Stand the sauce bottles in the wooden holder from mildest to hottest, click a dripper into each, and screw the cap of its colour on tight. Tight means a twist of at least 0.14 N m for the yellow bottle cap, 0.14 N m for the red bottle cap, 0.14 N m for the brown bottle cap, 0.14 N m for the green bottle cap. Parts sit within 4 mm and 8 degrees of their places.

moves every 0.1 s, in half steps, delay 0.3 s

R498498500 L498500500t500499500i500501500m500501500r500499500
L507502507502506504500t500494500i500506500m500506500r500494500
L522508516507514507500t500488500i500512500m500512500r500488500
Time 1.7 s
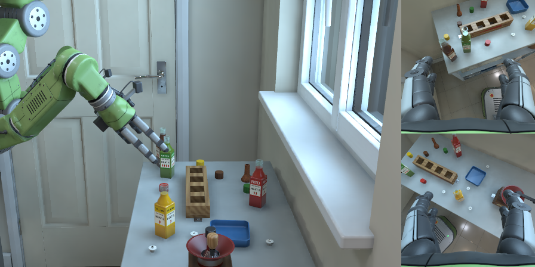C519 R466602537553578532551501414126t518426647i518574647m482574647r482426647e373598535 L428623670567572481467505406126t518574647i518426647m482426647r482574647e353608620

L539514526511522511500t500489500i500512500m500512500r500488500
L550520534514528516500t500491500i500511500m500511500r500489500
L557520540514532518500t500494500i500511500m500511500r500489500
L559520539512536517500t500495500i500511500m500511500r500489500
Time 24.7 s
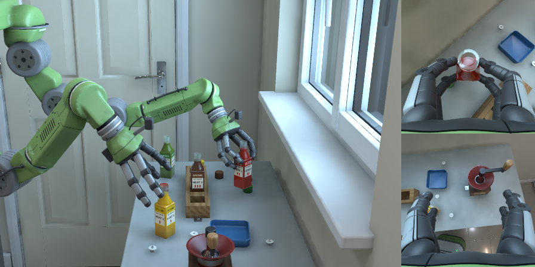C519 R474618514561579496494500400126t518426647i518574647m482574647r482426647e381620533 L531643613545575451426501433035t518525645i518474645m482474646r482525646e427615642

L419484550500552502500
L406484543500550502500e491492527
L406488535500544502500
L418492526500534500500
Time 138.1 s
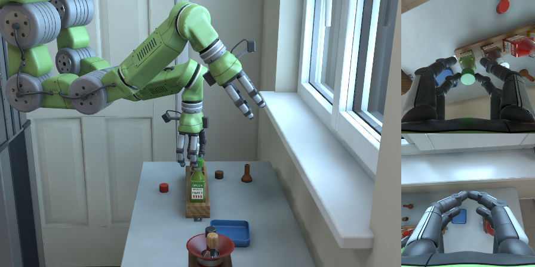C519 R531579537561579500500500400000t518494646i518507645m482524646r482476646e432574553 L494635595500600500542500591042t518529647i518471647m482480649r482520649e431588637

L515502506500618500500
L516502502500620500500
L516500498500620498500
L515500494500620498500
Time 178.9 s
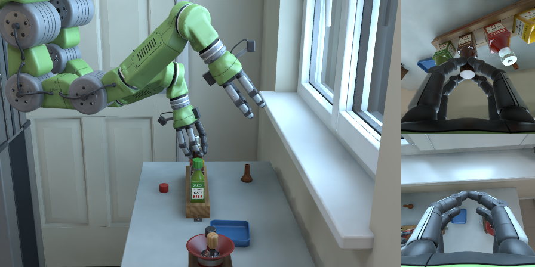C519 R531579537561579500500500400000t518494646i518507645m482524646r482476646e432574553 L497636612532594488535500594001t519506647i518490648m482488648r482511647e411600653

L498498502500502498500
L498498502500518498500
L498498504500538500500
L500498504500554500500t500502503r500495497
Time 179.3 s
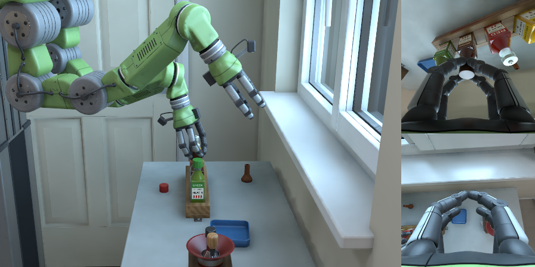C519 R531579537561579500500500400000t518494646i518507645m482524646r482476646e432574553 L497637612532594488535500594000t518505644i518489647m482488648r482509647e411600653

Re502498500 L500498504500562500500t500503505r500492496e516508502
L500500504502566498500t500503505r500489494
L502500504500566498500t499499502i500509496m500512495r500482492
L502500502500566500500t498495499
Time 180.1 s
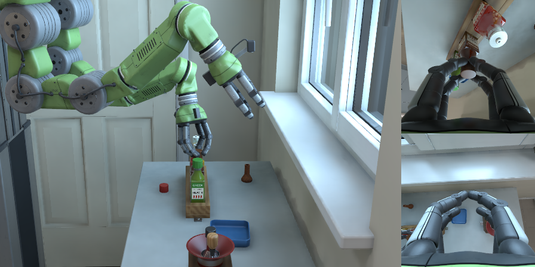C519 R531578537561579500500500400000t518494646i518507645m482524646r482476646e432574553 L497636612516594470588500547002t519509649i518491647m482490648r482512647e417601654

L500498500500566498500t500498499
L502498500500566498500t500498498
L502498500500566500500t499497498m500509496r500485493
L502498500498566500500t497497498i500511495m501506497
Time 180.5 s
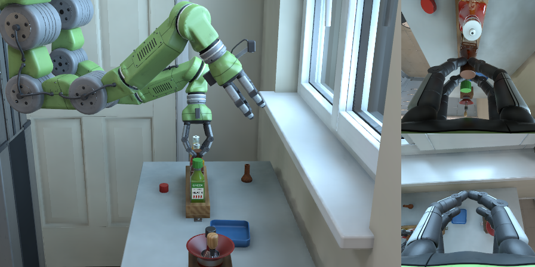C519 R531579537561579499500500400000t518494646i518507645m482524646r482476646e432574553 L497637612500594466600500502001t519507646i518490647m482490648r482511647e425598653

L502498500498566500500t495498499i500512495m501504498
L500498500498560498500t493499500i500514495m501503499r501486494
L500496500498552498500
L500496500498538498500
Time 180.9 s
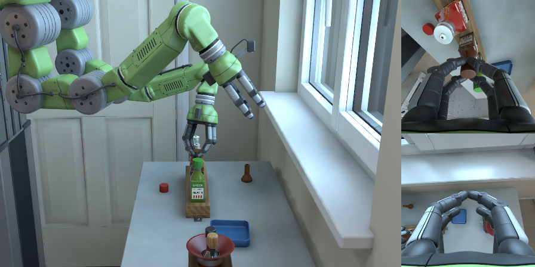C519 R531579537561579499500500400000t518494646i518507645m482524646r482476646e432574553 L497637612484594470590501455001t520505645i518488648m482493647r482510646e434594651

L498496500500524500500
Lt497510504
L498496500498506500500t495516506
Lt492521507i500514495m500502499
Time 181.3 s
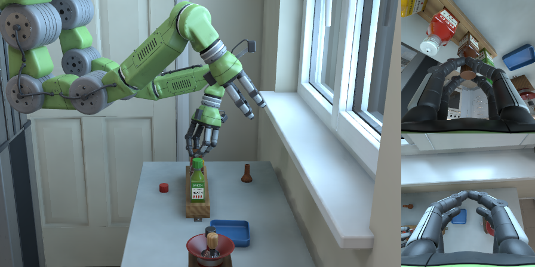C519 R532579537561579499500500400000t518494646i518507645m482524646r482476646e432574553 L498637612475594477568500427000t520500643i518489648m482493648r482510647e440590648

Lt490526507m500500499
Lt495524506i500492500m500490500r500506500
Lt499521502i500491499m500491499r500509499
Lt500518500i500491499m500491499r500509498
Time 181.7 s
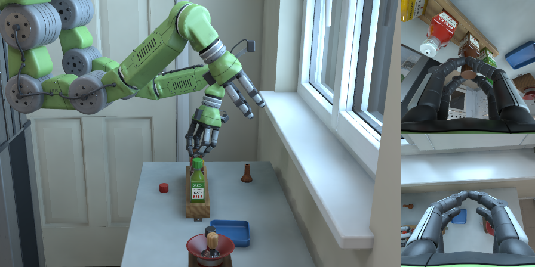C519 R531578537561579500500500400000t518494646i518507645m482524646r482476646e432574553 L497637612474594479565501424000t521502644i518490648m482494647r482511647e440590648

Lt503515496i500489499m500491498r500509497
Lt502509499i500486501m500491498r500512500
Lt501504501i500489501m500488500r500508501
Lt499499502m500489502
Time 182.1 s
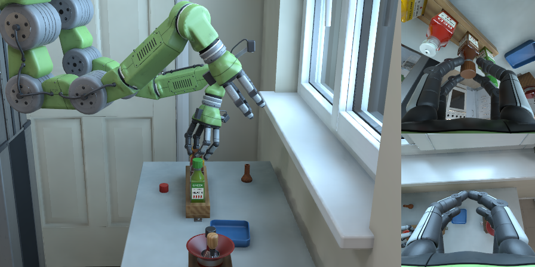C519 R531579537561579499500500400000t518494646i518507645m482524646r482476646e432574553 L498637612474594479564500423024t518524647i518484647m482486647r482518646e441589648

Lm500493502
hold
Lt499499500i500500499m500499500r500501500
hold
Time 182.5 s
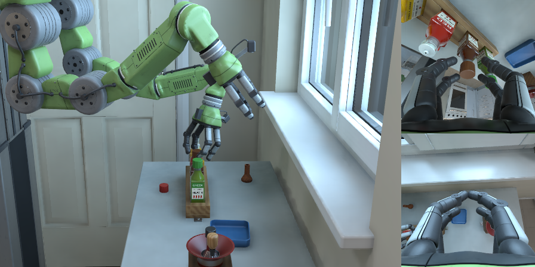C519 R531579537561579500500500400000t518494646i518507645m482524646r482476646e432574553 L498637612474594478564500423043t520531646i518471647m482474646r482529646e441589648

hold
L496474502506482501500t500501500i500499500m500499500
L496452502513462505500
L492438503519442506500
L487440506523430507500
L479456509525422509500
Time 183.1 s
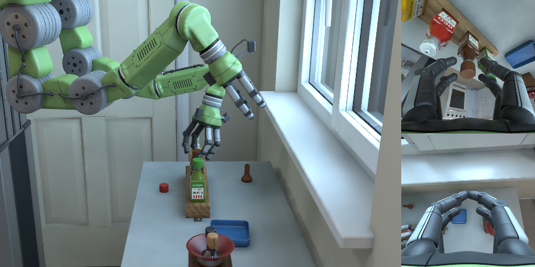C519 R531579537561579500500500400000t518494646i518507645m482524646r482476646e432574553 L497635612474594479567502426042t519529647i518471646m482471647r482530646e440588648

L473476511523418509500
L466500516523414509500
L458516519523410507500
Re502502500 L454528522525406505500e441498515
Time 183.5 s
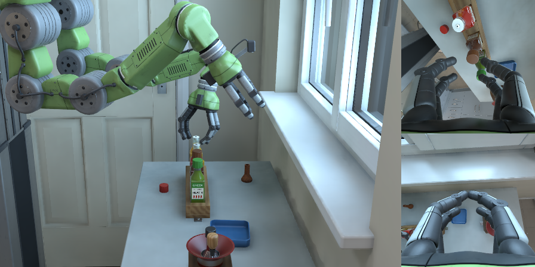C519 R531579537561579500500500400000t518494646i518507645m482524646r482476646e432574553 L495624613479596482593514467044t519530647i518470647m482470647r482530646e436579648

L452532522523404505500e441510515
L450534522521400504500
L448538522520396502500
L449534524518394502500
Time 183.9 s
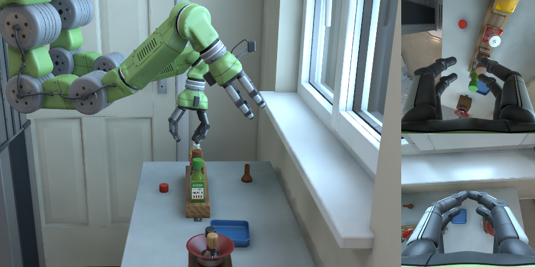C519 R531579537561579500500500400000t518494646i518507645m482524646r482476646e432574553 L488626616485598487592519533044t519530647i518470647m482470647r482530646e425578651

L447538524516394500500
L449544524514394498500
L450556522514396496500
L458576517509408495500
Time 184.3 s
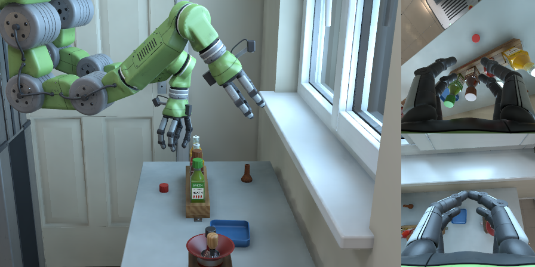C519 R531578537561579500500500400000t518494646i518507645m482524646r482476646e433575553 L478634621492599492543511590044t519530647i518470647m482470647r482530646e412581655

L469590514507426495500
L481590508504450498500
L492578503502474498500
L498556502500488498500
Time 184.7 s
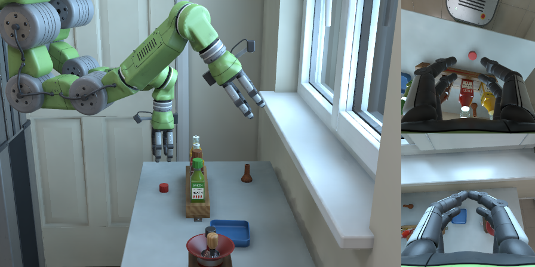C519 R531578537561579500500500400000t518494646i518507645m482524646r482476646e433575553 L468646625498600498472501596044t519530647i518470647m482470647r482530646e399584659

L498536500500494498500
L498516500
Le493548505
hold
